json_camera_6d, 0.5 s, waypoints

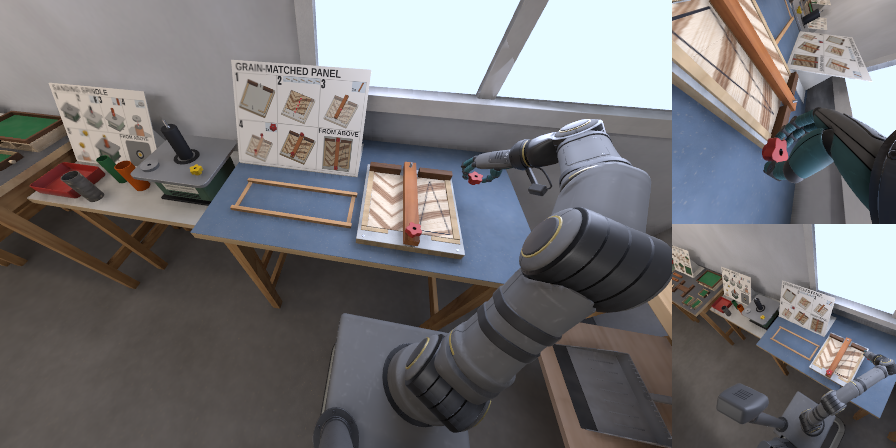R 386 -129 618, 19 28 94, -87 -40 29, 31, tips 13 17 104, 20 60 105, 5 61 105. Base. Camera 1371, 0 -60 -80
{"arm": {"position": [0.386, -0.129, 0.618], "rotation": [-0.453, 0.876, -0.165, -0.871, -0.395, 0.291], "gripper": 0.031, "thumb": [0.013, 0.017, 0.104], "index": [0.020, 0.060, 0.105], "middle": [0.005, 0.061, 0.105]}, "base": [0.000, 0.000, 0.000]}

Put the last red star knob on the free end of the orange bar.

{"arm": {"position": [0.277, -0.193, 0.644], "rotation": [-0.449, 0.878, -0.167, -0.873, -0.391, 0.290], "gripper": 0.015, "thumb": [0.014, 0.031, 0.101], "index": [0.019, 0.053, 0.104], "middle": [0.005, 0.053, 0.103]}, "base": [0.000, 0.000, 0.000]}
